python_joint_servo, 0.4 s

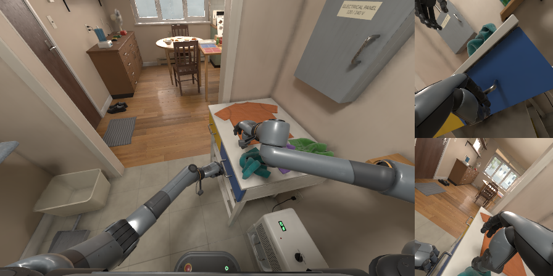R joints 43 75 -60 132 25 -57 73, 553 -146 972, 19 5 -98, 96 19 20, 56, tips 16 10 124, 27 83 125, 6 83 125, -16 84 121. L joints 18 10 -35 69 91 -26 -79, 552 -77 682, 28 -49 -82, -42 71 -57, 0, tips 16 -38 123, 24 -50 124, 6 -46 122, -13 -51 121. Torso joints 660. Base. Head 0 46. Camera 130 2 1416, 70 0 -72, 0 -100 0
right.servo_j([0.750, 1.307, -1.054, 2.299, 0.443, -0.997, 1.266])
right.gripper.move(0.056)
right.move_thumb(0.016, 0.010, 0.124)
right.move_index(0.027, 0.083, 0.125)
right.move_middle(0.006, 0.083, 0.125)
right.move_ring(-0.016, 0.084, 0.121)
left.servo_j([0.319, 0.179, -0.614, 1.206, 1.593, -0.457, -1.374])
left.gripper.move(0.000)
left.move_thumb(0.016, -0.038, 0.123)
left.move_index(0.024, -0.050, 0.124)
left.move_middle(0.006, -0.046, 0.122)
left.move_ring(-0.013, -0.051, 0.121)
torso.move(0.660)
base.move(0.000, 0.000, 0.000)
head.move(-0.001, 0.801)

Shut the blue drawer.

right.servo_j([0.747, 1.312, -1.052, 2.298, 0.445, -0.990, 1.265])
right.move_index(0.027, 0.084, 0.125)
left.servo_j([0.340, 0.160, -0.630, 1.181, 1.578, -0.450, -1.362])
left.move_thumb(0.016, -0.041, 0.121)
left.move_index(0.024, -0.049, 0.123)
left.move_middle(0.006, -0.051, 0.124)
left.move_ring(-0.013, -0.052, 0.121)
